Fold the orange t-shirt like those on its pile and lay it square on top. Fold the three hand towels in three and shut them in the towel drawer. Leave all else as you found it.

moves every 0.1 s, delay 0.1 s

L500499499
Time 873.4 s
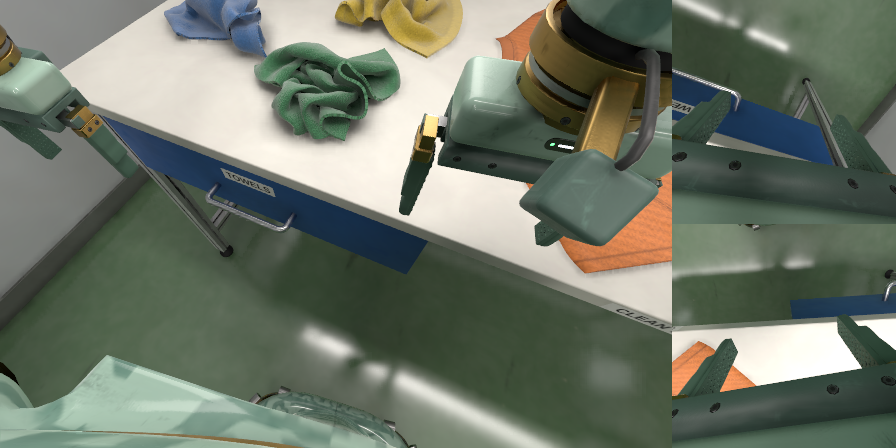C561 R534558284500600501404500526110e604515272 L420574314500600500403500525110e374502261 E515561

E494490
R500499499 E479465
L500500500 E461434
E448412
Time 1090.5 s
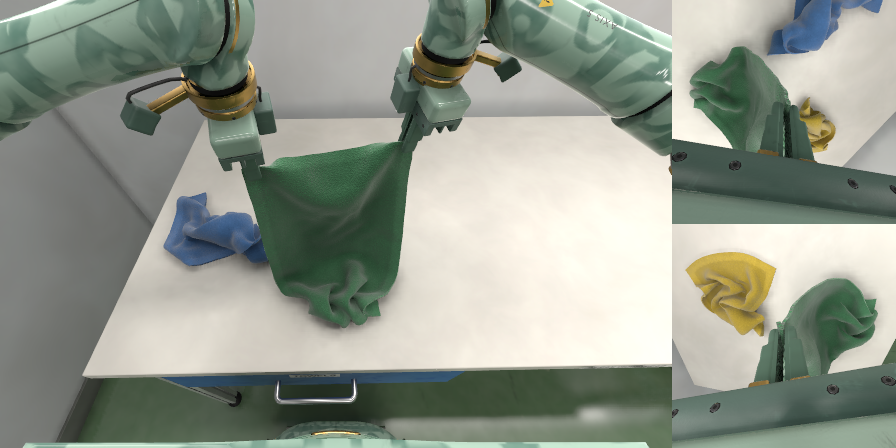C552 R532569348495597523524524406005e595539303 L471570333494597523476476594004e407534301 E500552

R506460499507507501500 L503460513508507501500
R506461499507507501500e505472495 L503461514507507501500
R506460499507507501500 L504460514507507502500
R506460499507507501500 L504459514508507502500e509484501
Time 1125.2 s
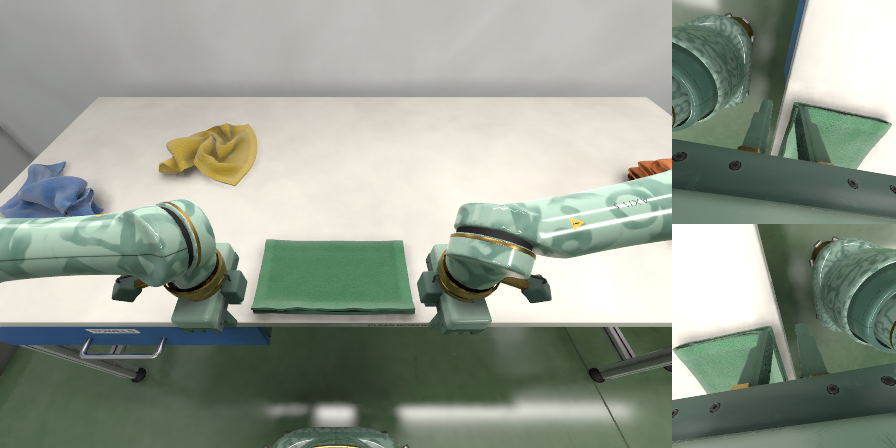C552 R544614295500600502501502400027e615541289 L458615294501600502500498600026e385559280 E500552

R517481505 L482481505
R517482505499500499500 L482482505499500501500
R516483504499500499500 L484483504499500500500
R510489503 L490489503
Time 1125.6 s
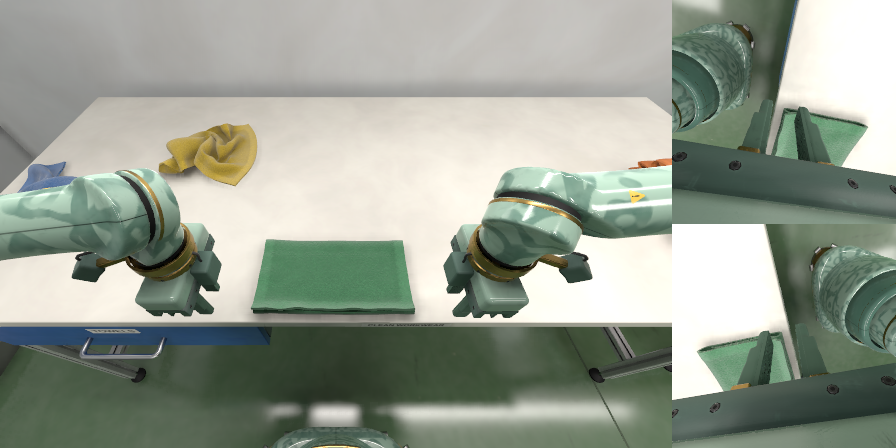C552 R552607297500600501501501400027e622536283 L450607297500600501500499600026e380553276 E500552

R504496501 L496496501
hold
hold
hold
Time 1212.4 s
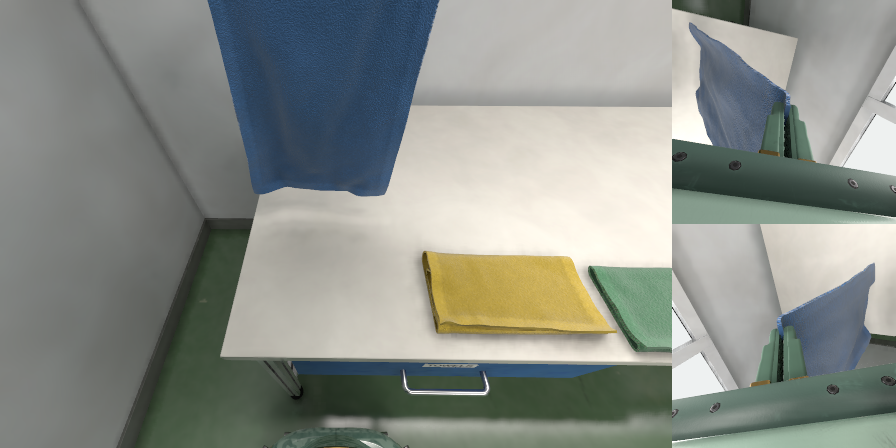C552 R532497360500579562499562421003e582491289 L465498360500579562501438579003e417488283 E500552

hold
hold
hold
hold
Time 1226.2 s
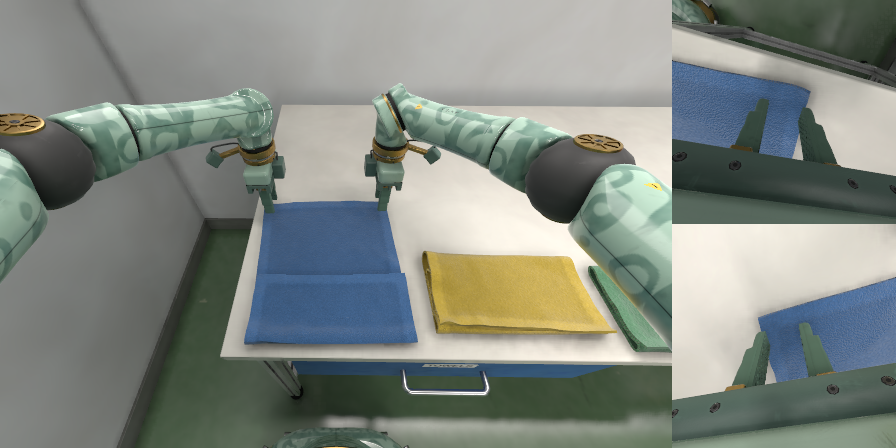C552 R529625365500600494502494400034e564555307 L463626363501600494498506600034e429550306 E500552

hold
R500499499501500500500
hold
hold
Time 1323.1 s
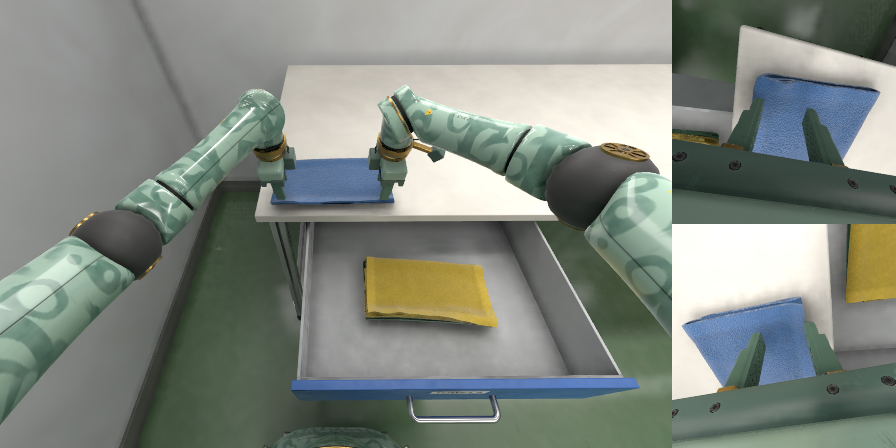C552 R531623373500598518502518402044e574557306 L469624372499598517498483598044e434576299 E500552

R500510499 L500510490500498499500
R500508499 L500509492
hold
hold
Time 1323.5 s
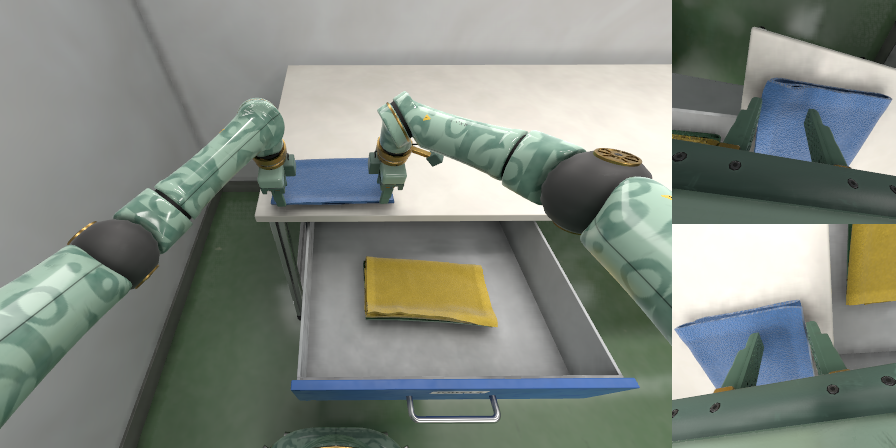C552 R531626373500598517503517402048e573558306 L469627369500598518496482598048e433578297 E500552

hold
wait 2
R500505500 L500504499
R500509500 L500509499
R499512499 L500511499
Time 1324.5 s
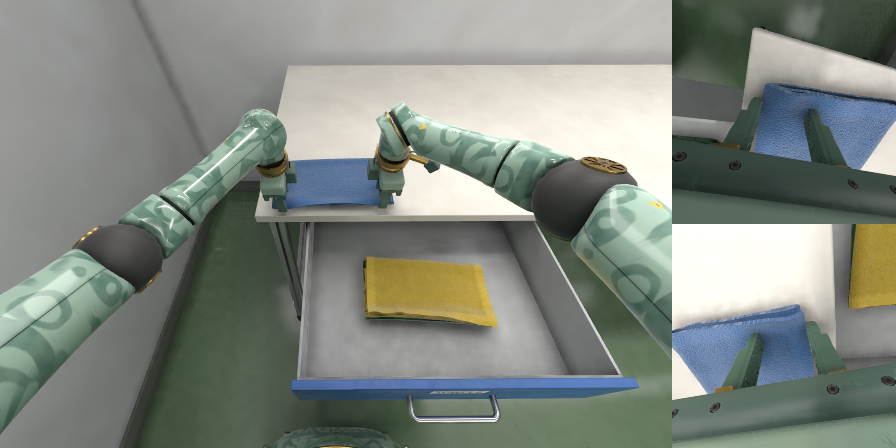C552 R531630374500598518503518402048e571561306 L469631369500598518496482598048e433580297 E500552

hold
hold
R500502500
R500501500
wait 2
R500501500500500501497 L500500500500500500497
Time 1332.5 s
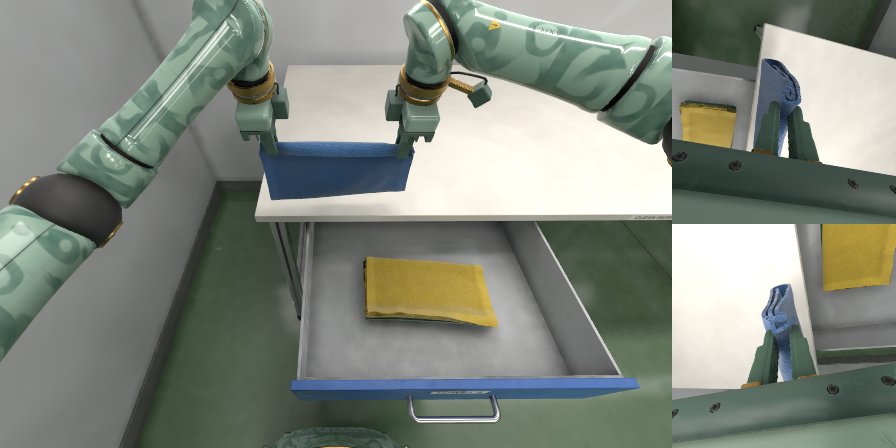C552 R534587360499598521501521402014e591537304 L471588359500598522500478598011e424564302 E500552

R502509477 L501510477
R502510478 L501510478
R502510478 L501510478
R502509479 L500509479
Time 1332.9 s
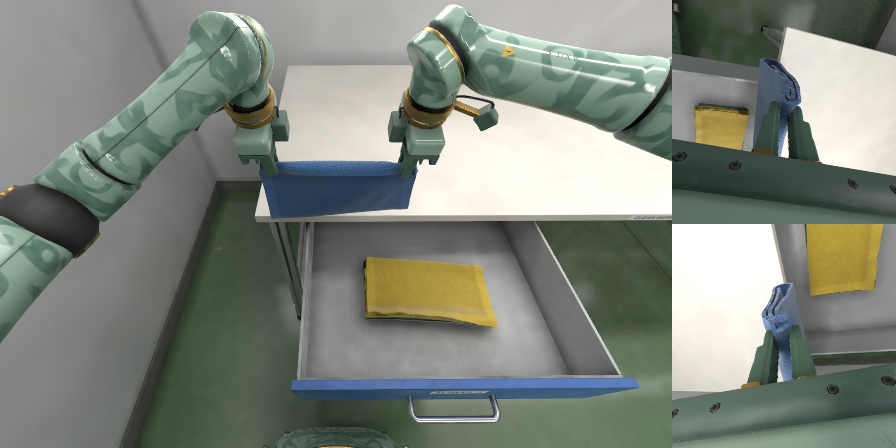C552 R534591351499598521501521402014e596540302 L472592350500598521500479598011e418566300 E500552

R501506486 L500506486
R501502494
L500501499
hold
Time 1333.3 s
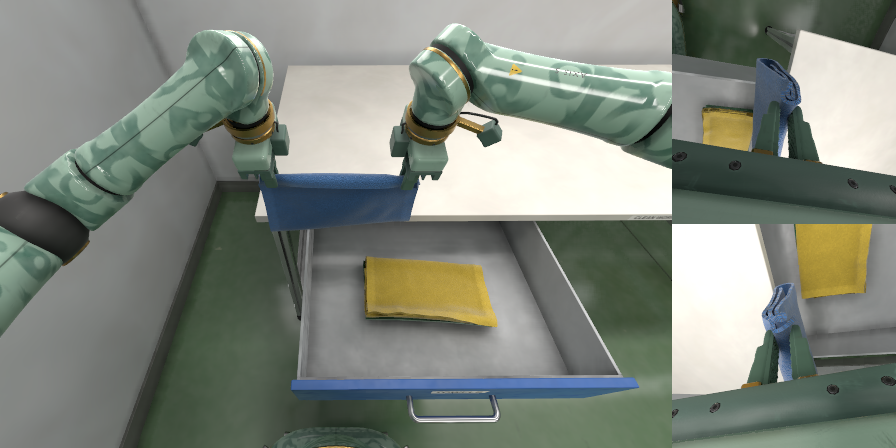C552 R535593347499598520501520402014e598540301 L472593347500598521500479598011e416567299 E500552

hold
B500497500
B500488500
B500476500
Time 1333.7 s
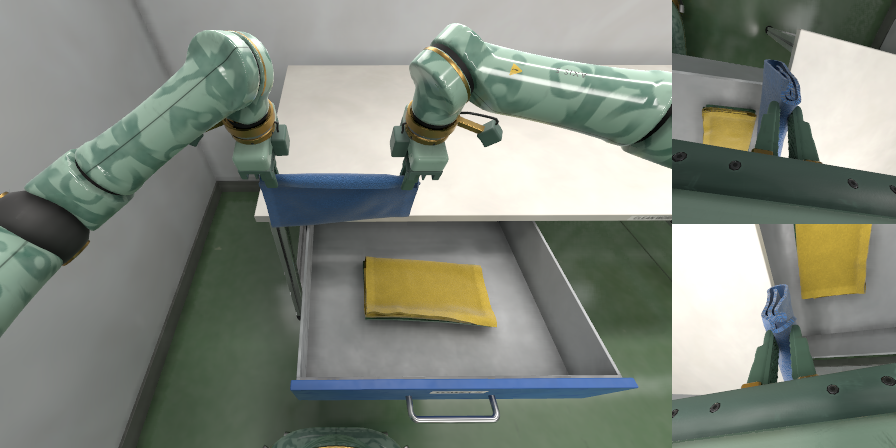C552 R535593347500598520501520402014e599540301 L473594347501598521500479598011e417567299 E500552

B499465499
B499456499
B499450499
B499444500
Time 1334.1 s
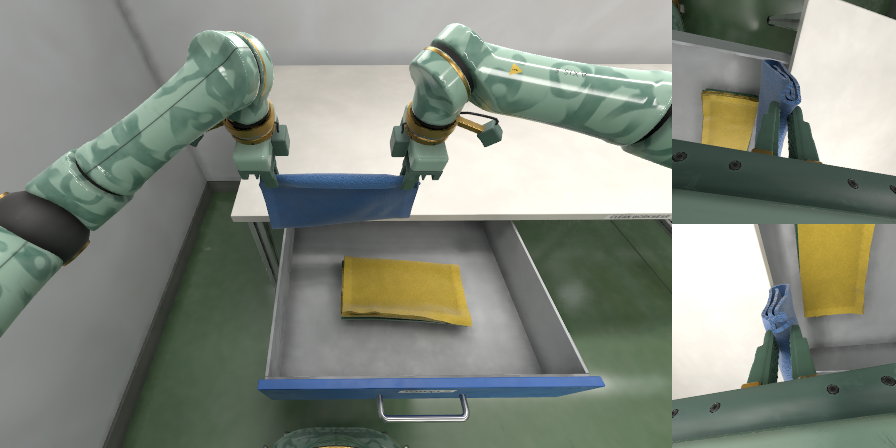C552 R535593347500598520501520402014e599540301 L472594347501598521500479598011e417567299 E500552

B500443499
B500444499
R500500500 B499449499
B499455500
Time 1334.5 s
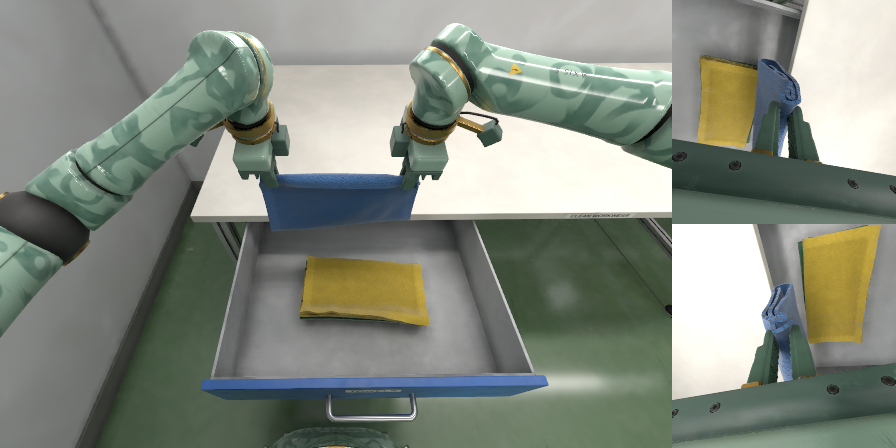C552 R535593347499598520501520402014e598541301 L472594347500598521500479598011e416567299 E500552

B499464500
B500476499
B500487499
hold
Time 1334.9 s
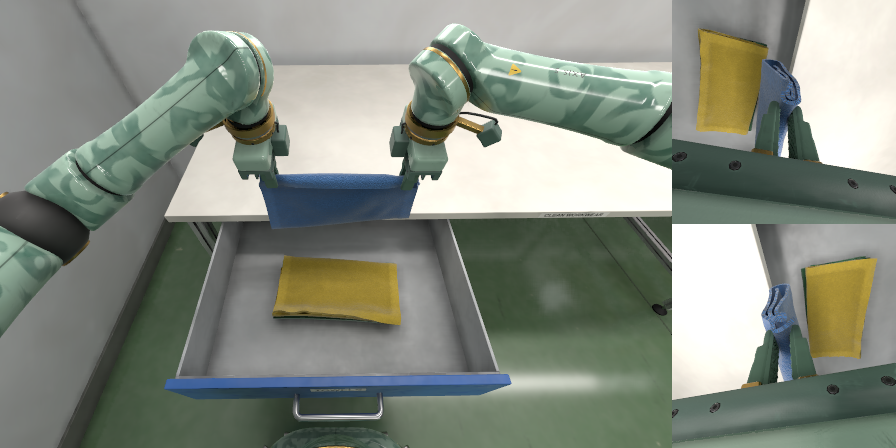C552 R534593347499598520501520402014e597541301 L472594347500598521500479598011e416567299 E500552

hold
hold
hold
hold
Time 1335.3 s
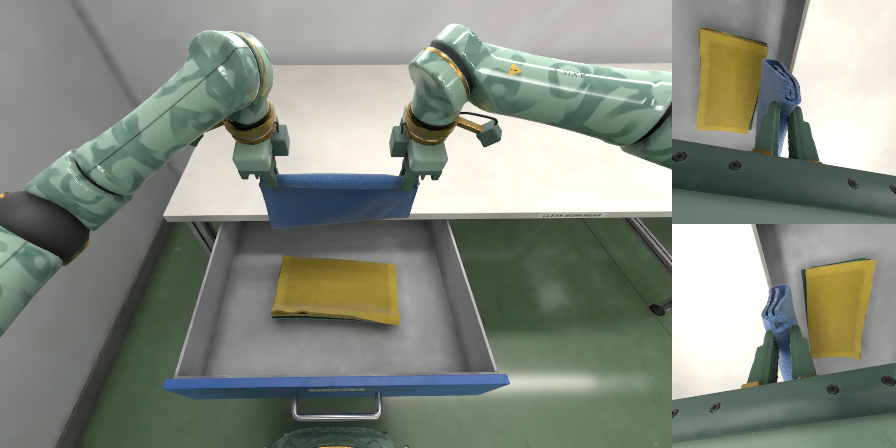C552 R535593347499598520501520402014e598541301 L472594347500598521500479598011e416567299 E500552

hold
hold
hold
R500509498500501500500 L500509500500501500500
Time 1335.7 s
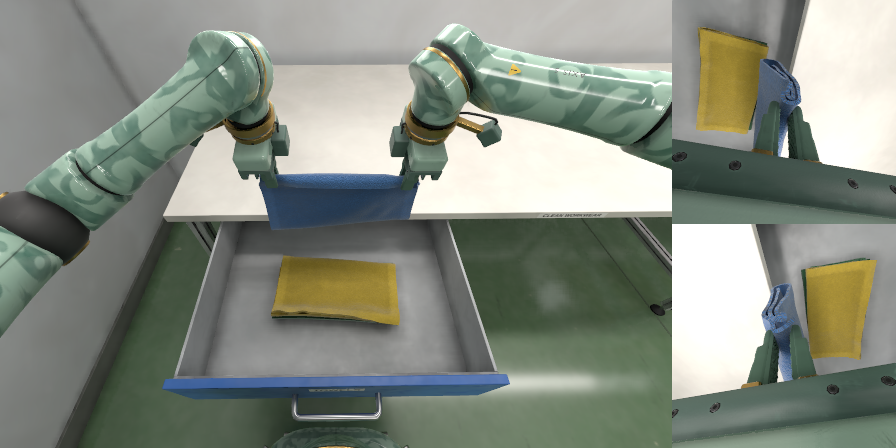C552 R535593347499598520501520402014e598541301 L472594347500598521500479598011e416567299 E500552

R499518496500502500500 L499518501500502500500
R499522495500502500500 L499521501500502500500
R499521496501503500500 L498521501501502500500
R499521496 L499521500501502500500
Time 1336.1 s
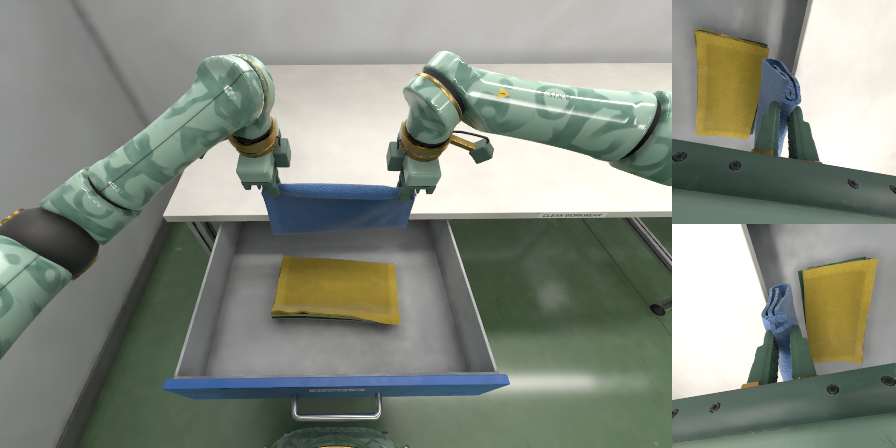C552 R534601346500598521498521402014e598546301 L472602348501598521503479598011e417574296 E500552

R499521495500502500500 L498521501500502501500
R499520496500503500500 L498521501500502501500
R500521496500503500500 L499521501501502500500e504517491
R500521497 L499520501501502500500e505517491
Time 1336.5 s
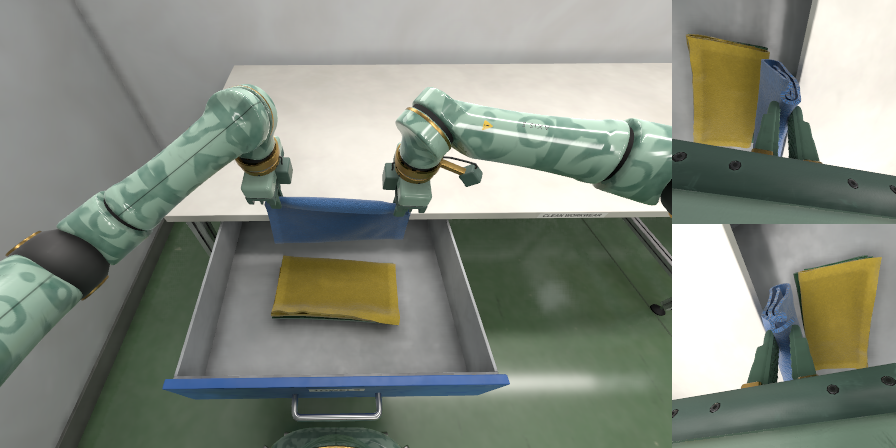C552 R534611344501598520495520402014e597551300 L471611348501598521506479598011e418580292 E500552

R500521498501502500500 L500520501
R501520499 L500520501
R501520500 L500521501500501500500
R500520499500501500500 L500520501
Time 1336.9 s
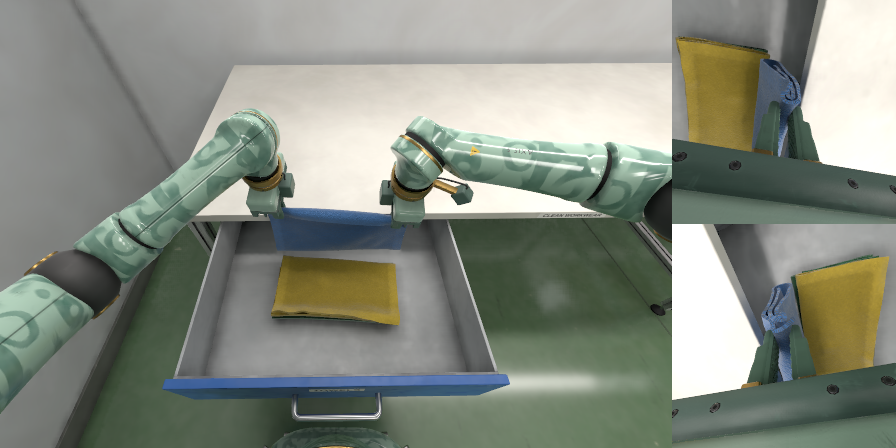C552 R534620344501598521493521402014e597556299 L472620349502598521507479598011e420585289 E500552

R500519500 L499519501
R500512500 L499512501
L500504500
L500499499
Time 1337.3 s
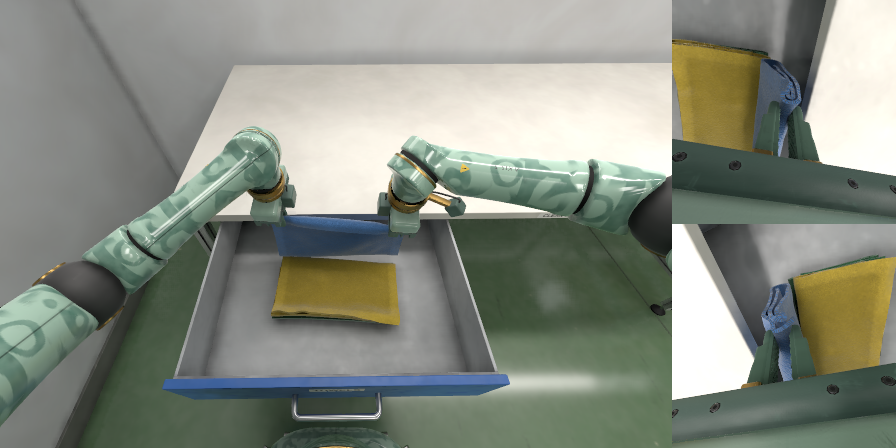C552 R534625344501598521493521403014e596560299 L471626349502598521507479598011e420588288 E500552

hold
hold
R500504498 L500504498
R500509496 L500509496
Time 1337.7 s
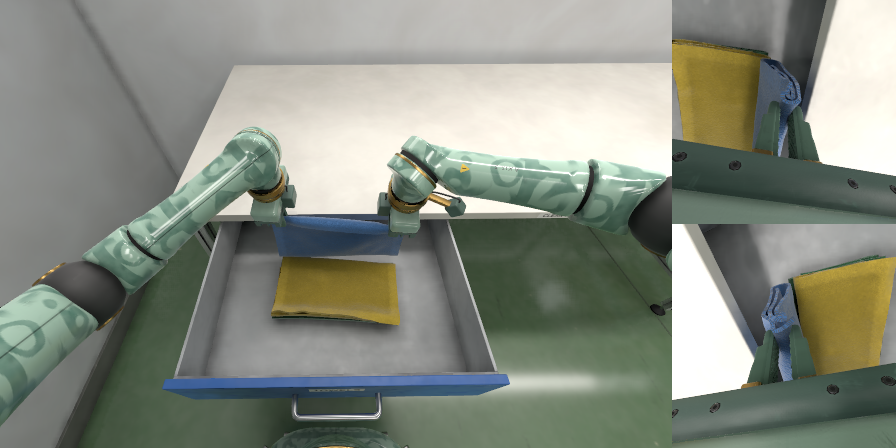C552 R534626344501598521493521403014e596560299 L472627349502598521508479598011e420588287 E500552

R500511495 L499511495
R500511494 L499511495
R500512491 L500512491
R501513488 L500512486
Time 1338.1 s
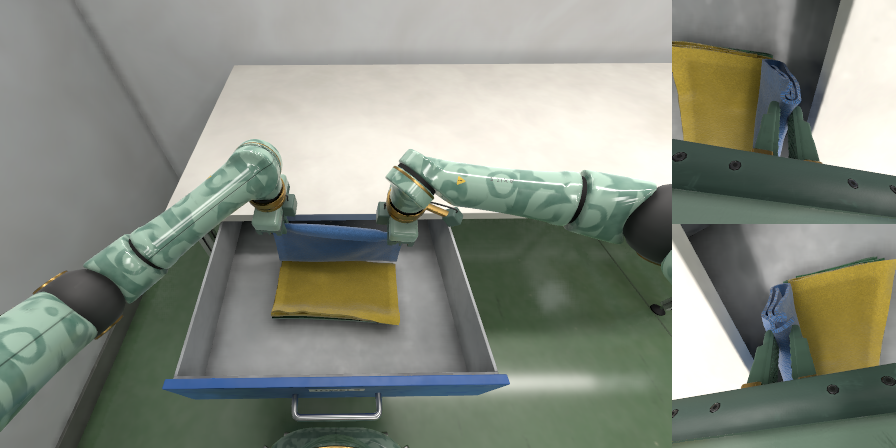C552 R534631341501598521493521403014e596563298 L472632346502598521508479598011e420590285 E500552

R501513486500499500500 L499513483500499500500
R500513486 L499513484500498500500
R500512487 L499512485
R500511487 L499511486
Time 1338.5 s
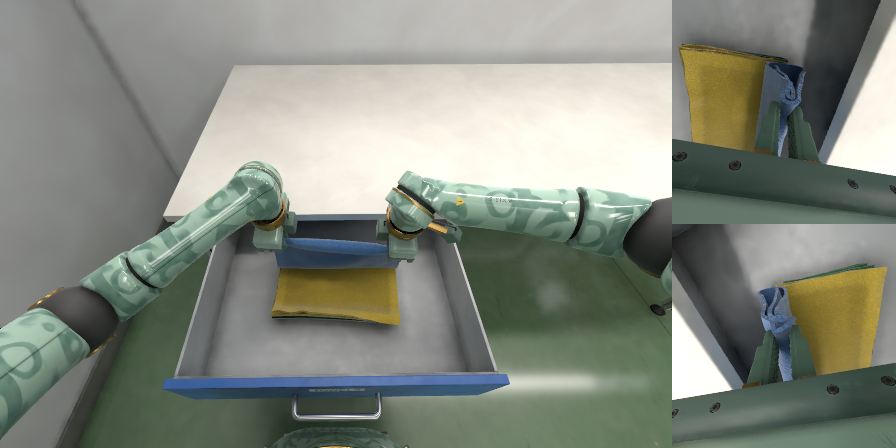C552 R534637336501598521494521402014e597566296 L471637340502598521506479598011e417594280 E500552

R500510488500500500500 L499511486
R500510488500499499500 L499510487500499500500
R501511487 L500510487
R500510487500500500500 L500510486
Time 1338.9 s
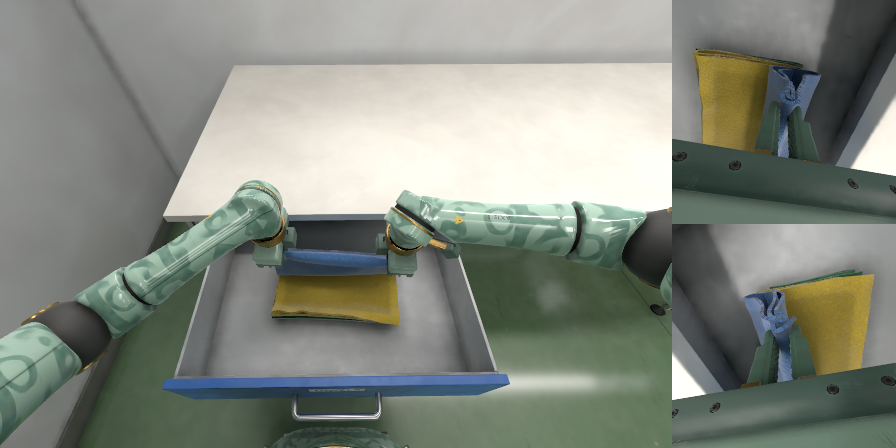C552 R534641331501598521495521402014e598569294 L471642334502598521505479598011e415597276 E500552

R500510487 L499511486
R500510488500500500500 L499511487
R500511488 L499511487
R501511488499500500500e501503498 L500510488499499501500
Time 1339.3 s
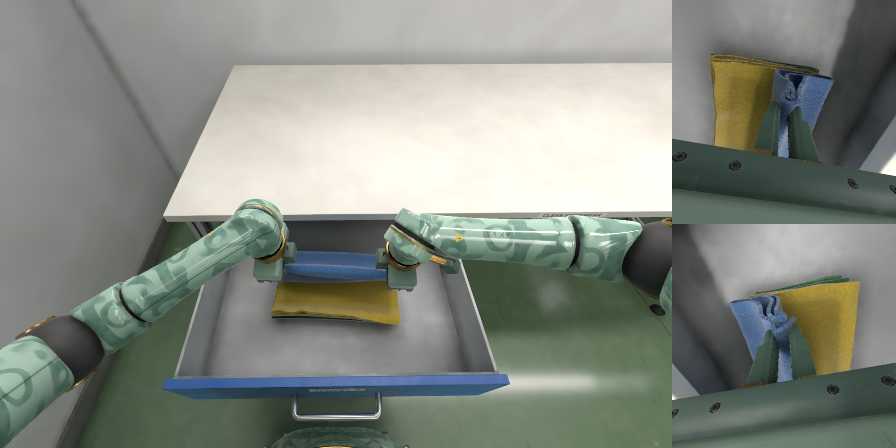C552 R533646326501598521495521402014e599572292 L471647329502598521505479598011e414599272 E500552

R501510488 L500510488
R500510488499500500500 L500510488499500500500
R500511488 L499511487
R500509489 L499510489
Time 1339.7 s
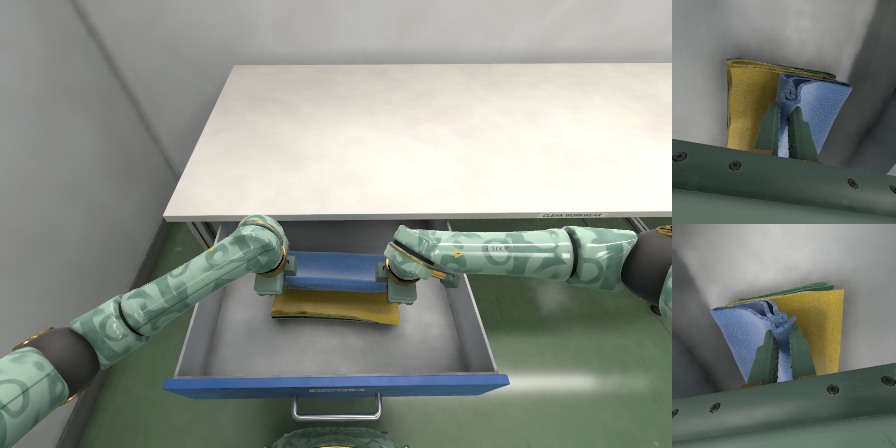C552 R533651321501598520496520402014e599574291 L471651323501598520505480598011e413601269 E500552

R500505493 L499506493
R500502497
hold
hold
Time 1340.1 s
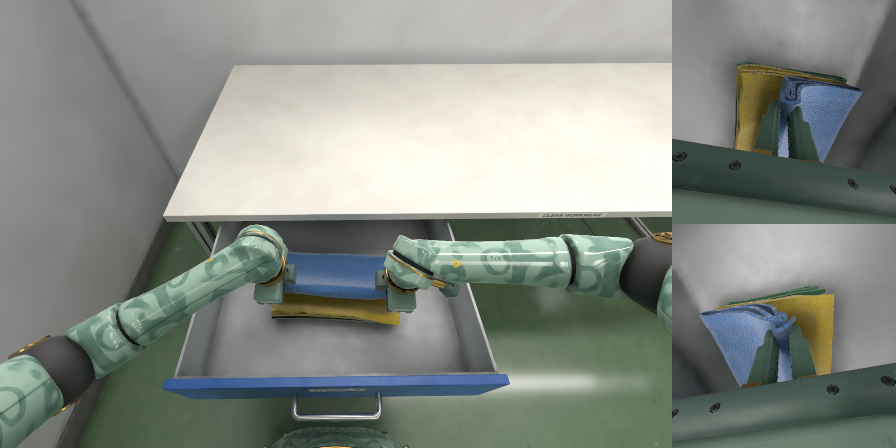C552 R533652319501598520496520402014e599575290 L471653322501598520504480598011e412601268 E500552

R501503494498500500500 L500504495498500501500
R500507488 L500508489
R500510486498501500500 L499510486498500500500
R500509487498501500500 L499509486498500500500
R501505491498500500500 L500505491498500500500
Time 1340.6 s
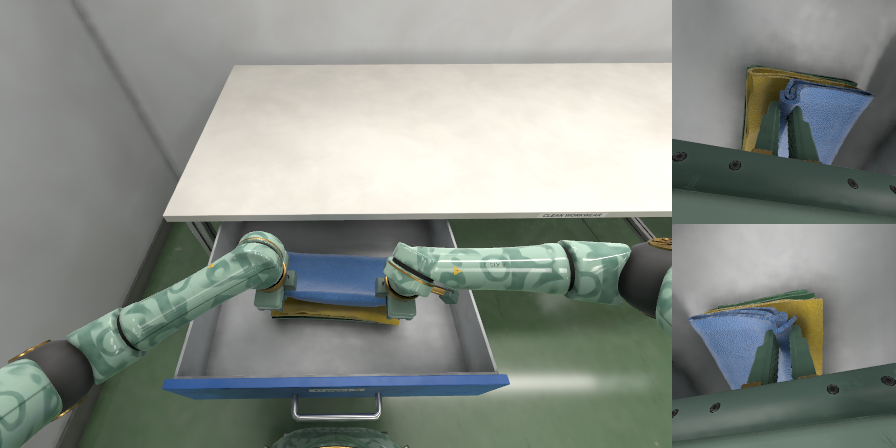C552 R533656315501599517495517402014e599578289 L471656318501599517504483598011e412602265 E500552

R501502496
hold
hold
R500499500500500500525 L500500500500500500527
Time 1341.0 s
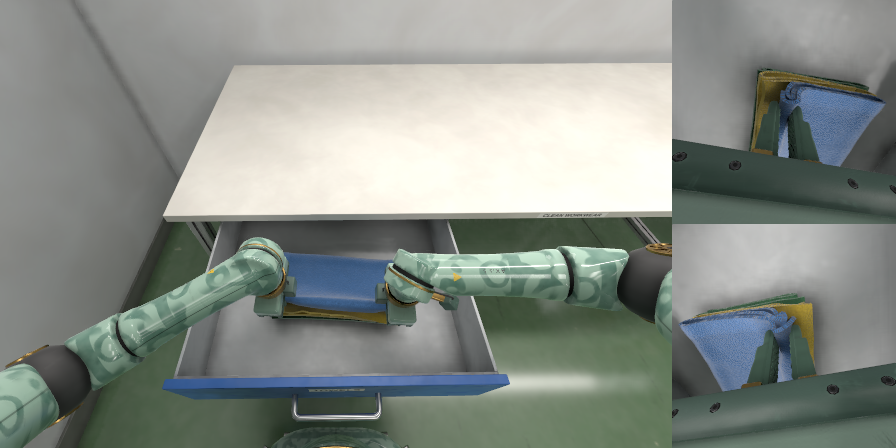C552 R533657313500599516496516401014e599578289 L471657316501599516504484599011e412603265 E500552

hold
hold
L500499499
hold
hold
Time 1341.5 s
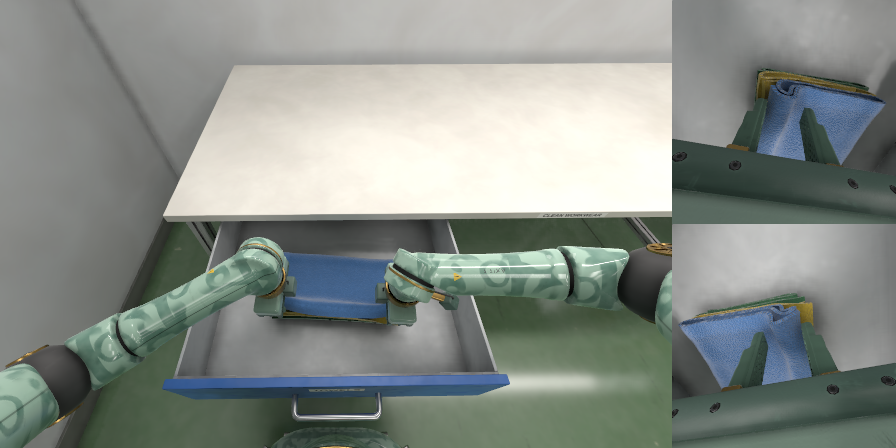C552 R533657313500599516496516401039e599578289 L471657316501599516504484599038e412602265 E500552

hold
hold
hold
L501500500
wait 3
R500500494498500500500 L500500494498500500500
R500501488496500500500 L500501488496500501500
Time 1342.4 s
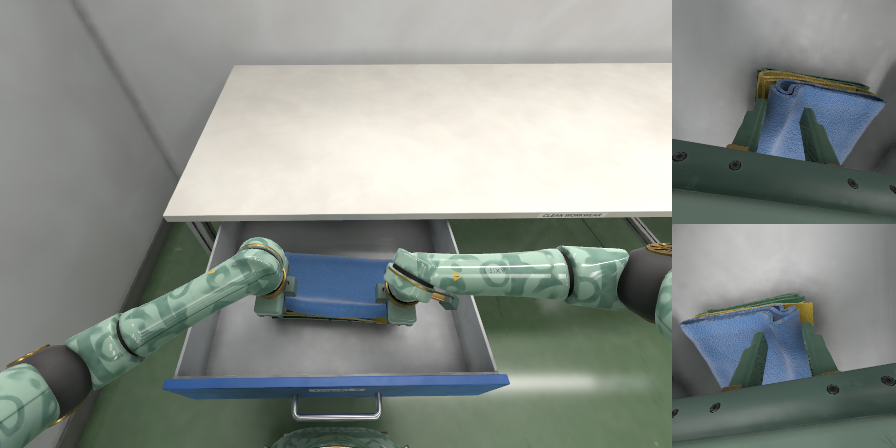C552 R533657313500599516496516401039e599578288 L471657316501599516504484599038e412603265 E500552

R500502485495500500500 L500502485495500501500
R500502485495500500500 L500502485495500500500
R500501486495500500500 L499501486495500500500
R500500486494500500500 L499500486495500500500e501502496
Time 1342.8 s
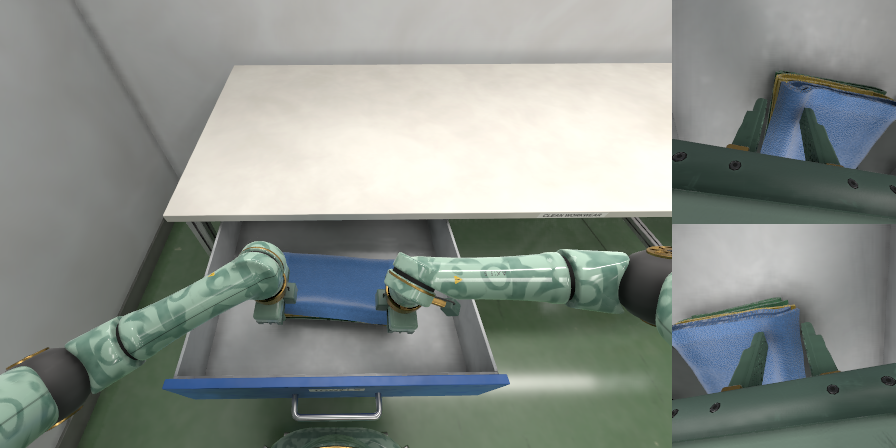C552 R533658307500600509496509400039e600579288 L471658310501600509504491600038e411603264 E500552

R500499486494500500500 L500499486494500501500
R500499487495500500500 L500499487494500500500
R500499492496500500500 L500499492
hold
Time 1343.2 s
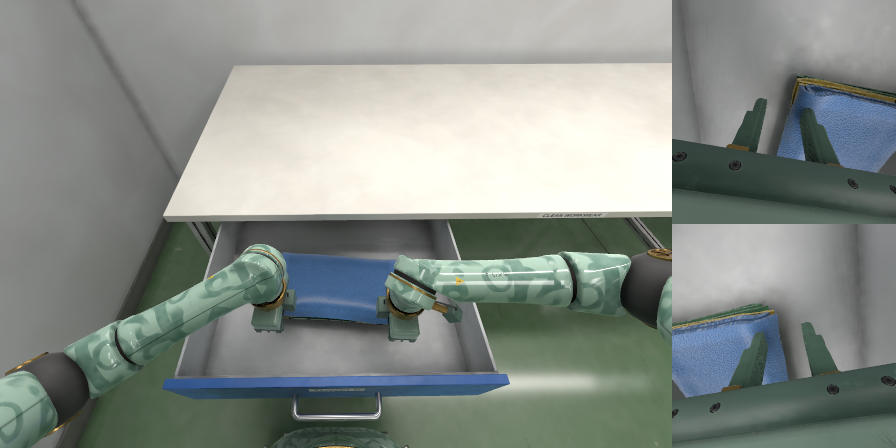C552 R533658302500600501496501400039e600579287 L471658305500600501504499600038e411604263 E500552

hold
hold
R500492501 L500492501
R500484502 L500484502
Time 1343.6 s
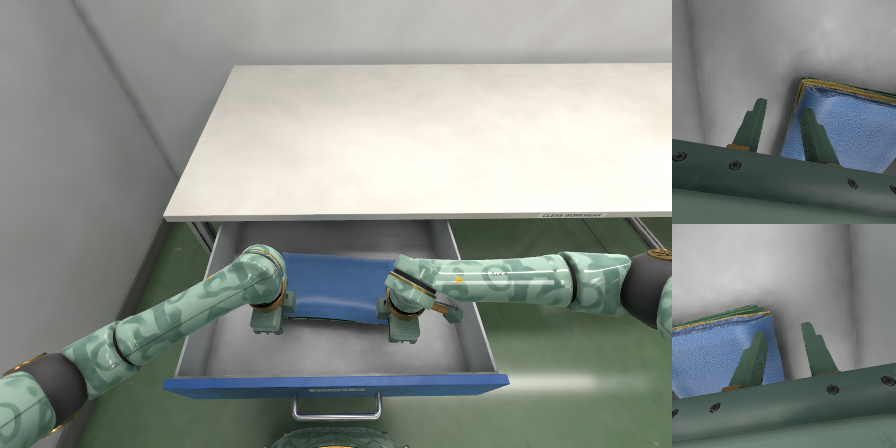C552 R533657302500600500496500400039e600579288 L471658304500600500504500600038e411603263 E500552

R500480502 L500480503
R500480503 L500481503
R500480505501500500500e503487506 L500481505
R500481508e502486507 L500480508501501500500
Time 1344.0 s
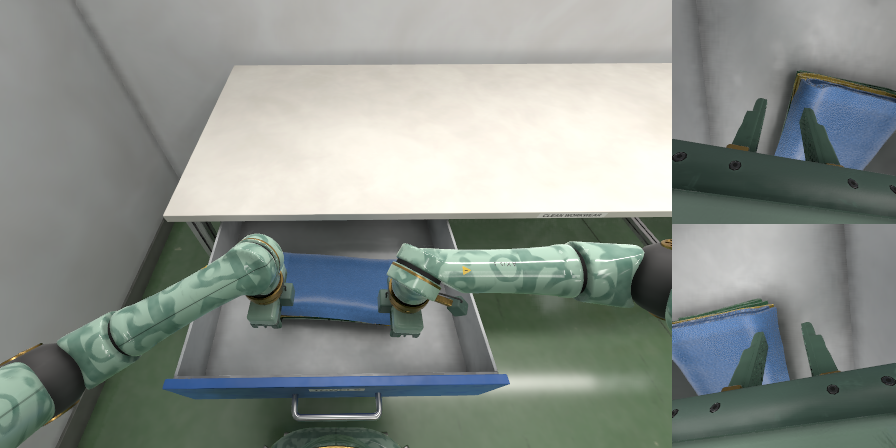C552 R533649303500600500496500400039e602574290 L471650306501600501504499600038e410601267 E500552

R500481509501500500500 L500480509
R500480510502500500500 L500480509501500501500
R500480510502500500500 L500480510502500500500
R501482508 L500482509502500500500
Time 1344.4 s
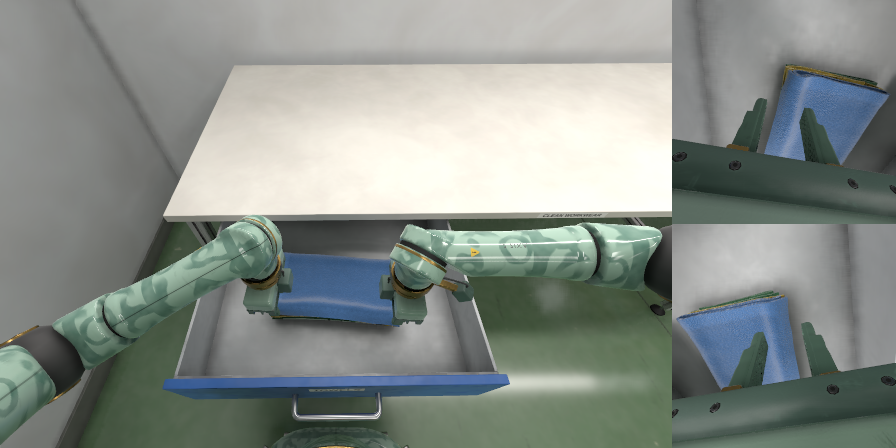C552 R533641307500600503495503400039e602569292 L471641310500600502505498600038e410597272 E500552

R500488505501500500500 L500489505
hold
hold
R500500500
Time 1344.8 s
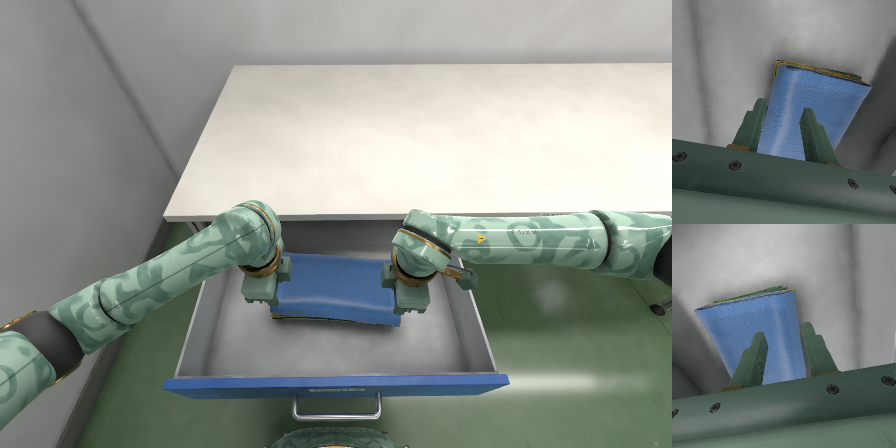C552 R533637309500600504495504400039e603567292 L471637312500600504505496600038e410596274 E500552

R499501501500500500470 L501500500500500500470
R492505505 L505505504e509505499
R484510509499500500500 L510510509499500500500e515508501
R481512512 L512513511
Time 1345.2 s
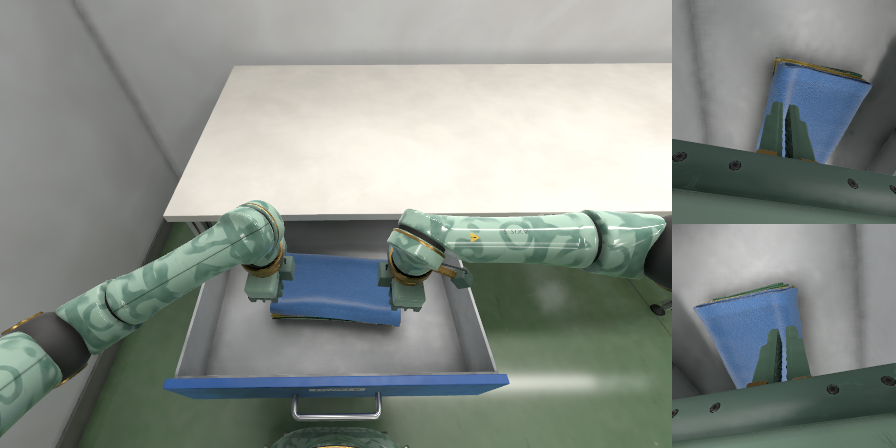C552 R530639311500600503495503400007e599569294 L473640314500600503505497600005e413597274 E500552

R481513513499500500500 L513512511499500500500
R481512512499500500500 L513511510
R480512511499500500500 L513512510499500500500
R480512512 L513513511
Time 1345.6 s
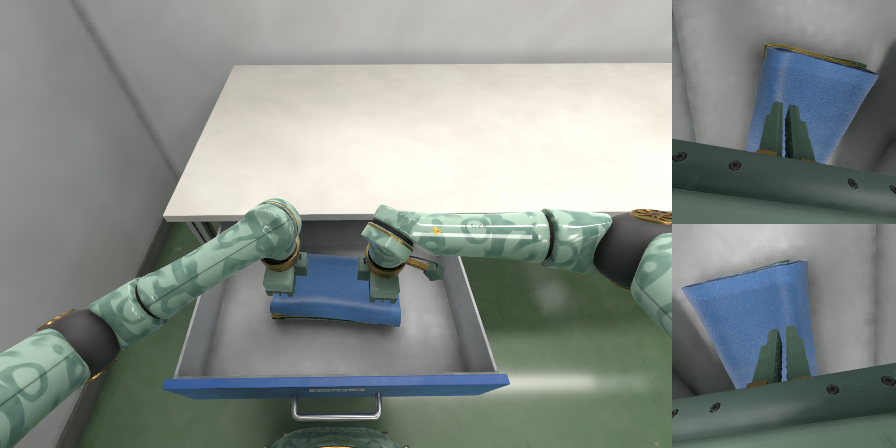C552 R522644316500600501495501400007e589573297 L479645318500600501505499600005e420599276 E500552

R482513512499500500500 L512513510499500500500
R489514508 L507513507
R496514504 L503514504
R499515502501500501500 L501515501
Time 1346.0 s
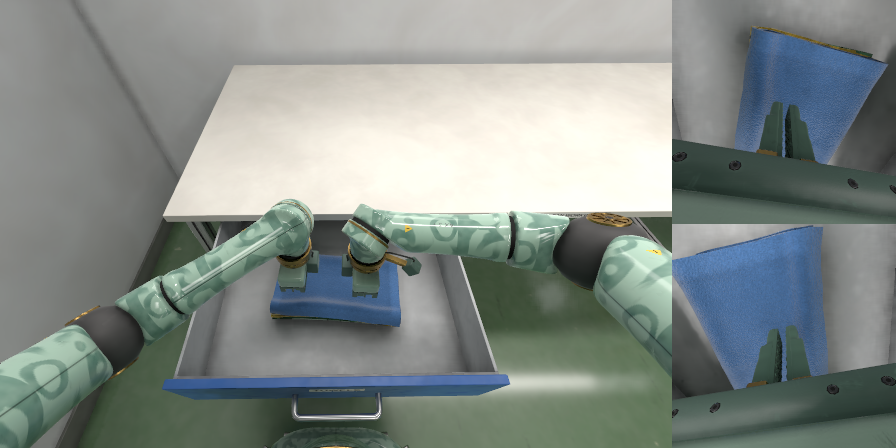C552 R517651320501600499495499400007e582576297 L482651322500600500505501600005e426600277 E500552

R499514501 L500514501
R500509500 L500509500
L500502500
hold
